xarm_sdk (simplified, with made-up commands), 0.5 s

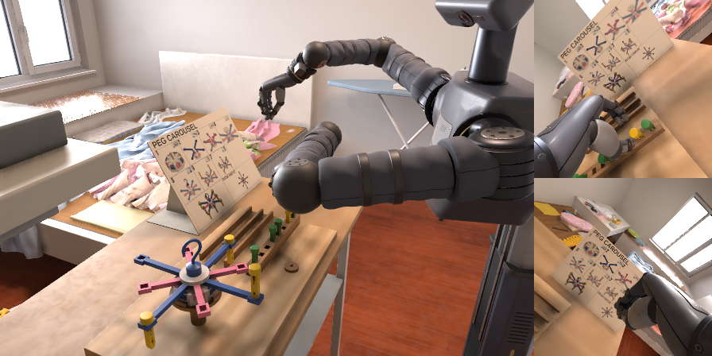R 550 -269 1146, 14 -2 -99, 99 -9 14, 0, tips 13 41 123, 22 48 125, 4 50 125, -12 51 122, -27 53 109. L 460 -88 972, 0 0 -100, -94 33 0, 32, tips 15 -23 125, 24 -70 125, 6 -70 126, -10 -40 66, -22 -39 59. Base. Camera 328 914 1486, 17 -89 -41, -98 -19 0
right.set_servo_cartesian([549.8, -268.7, 1145.8, 171.7, 0.1, 84.8])
right.set_gripper_position(0)
right.move_thumb(12.9, 40.9, 122.6)
right.move_index(22.0, 48.1, 124.9)
right.move_middle(3.8, 49.7, 125.1)
right.move_ring(-12.3, 50.6, 121.7)
right.move_little(-27.3, 53.3, 108.9)
left.set_servo_cartesian([459.5, -88.1, 972.0, -179.9, 0.1, -109.6])
left.set_gripper_position(283)
left.move_thumb(15.1, -23.1, 124.7)
left.move_index(23.5, -70.0, 125.3)
left.move_middle(6.4, -70.2, 125.6)
left.move_ring(-9.9, -40.3, 66.1)
left.move_little(-21.6, -39.3, 59.2)
base.move(0.0, 0.0, 0.0)

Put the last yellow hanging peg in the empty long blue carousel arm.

right.set_servo_cartesian([549.8, -268.6, 1145.9, 171.7, 0.0, 84.8])
right.move_thumb(14.4, 42.8, 122.3)
right.move_index(23.0, 51.1, 125.9)
right.move_middle(3.9, 49.2, 124.6)
right.move_ring(-12.3, 50.9, 121.4)
right.move_little(-27.2, 53.3, 108.9)
left.set_servo_cartesian([459.8, -88.0, 961.2, -179.9, 0.1, -109.6])
left.set_gripper_position(285)
left.move_thumb(15.3, -23.2, 124.7)
left.move_index(23.5, -69.8, 126.0)
left.move_middle(6.4, -70.7, 125.6)
left.move_ring(-9.9, -40.3, 65.9)
left.move_little(-21.4, -39.3, 59.3)
base.move(-0.1, 0.0, 0.0)
